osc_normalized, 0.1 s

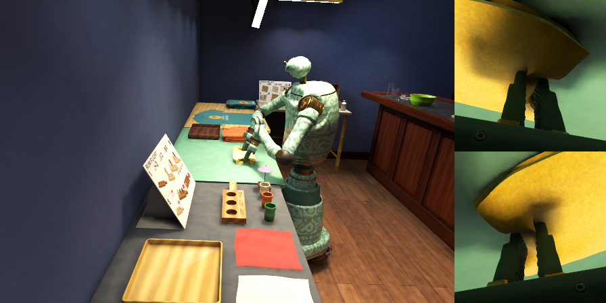R 402 -106 21, 39 5 -92, 5 100 7, 13. L 401 103 22, 37 -8 -92, 3 100 -7, 10. Base. Camera 533 1859 691, -1 -94 -33, -100 0 4

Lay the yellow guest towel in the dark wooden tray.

[0.004, 0.001, 0.044, 0.000, 0.000, 0.000, 0.86, 0.003, 0.001, 0.040, 0.000, 0.000, 0.000, 0.91, 0.000, 0.000, 0.000]
